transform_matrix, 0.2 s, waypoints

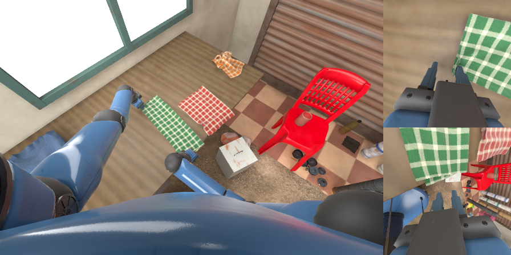R 365 -3 845, 38 -37 -85, 61 -59 53, 23. L 701 354 827, 37 3 -93, -58 -77 -25, 47. Base. Camera 94 3 1674, 47 2 -88, 4 -100 0
right matrix: 0.699 0.609 0.375 0.365 0.715 -0.595 -0.367 -0.003 -0.001 0.525 -0.851 0.845; gripper: 0.023
left matrix: 0.725 -0.582 0.367 0.701 -0.634 -0.773 0.027 0.354 0.268 -0.253 -0.930 0.827; gripper: 0.047
base: 0.000 0.000 0.000

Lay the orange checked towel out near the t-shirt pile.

right matrix: 0.698 0.609 0.377 0.365 0.716 -0.594 -0.366 -0.003 0.001 0.525 -0.851 0.844
left matrix: 0.713 -0.572 0.406 0.709 -0.640 -0.767 0.045 0.367 0.286 -0.292 -0.913 0.830
